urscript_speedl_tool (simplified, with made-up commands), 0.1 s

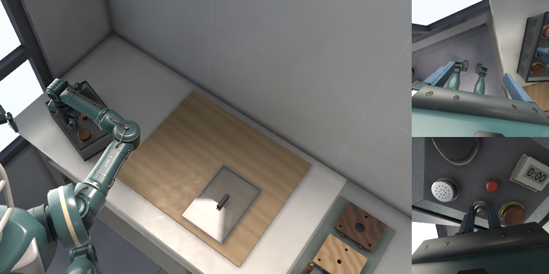R -471 1503 940, -1 100 0, 96 1 -29, 25. L -666 1358 800, 0 100 0, 93 0 36, 110. Base. Camera 2386, 2 86 51, 100 -3 0

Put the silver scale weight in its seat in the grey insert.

right: speedl(in_tool([0.000, 0.000, 0.000, 0.00, 0.00, 0.00]), a=5)
right: rq_move(173)
left: speedl(in_tool([0.000, 0.000, 0.000, 0.00, 0.00, 0.00]), a=5)
left: rq_move(0)
set_base([0.000, 0.000, 0.00])
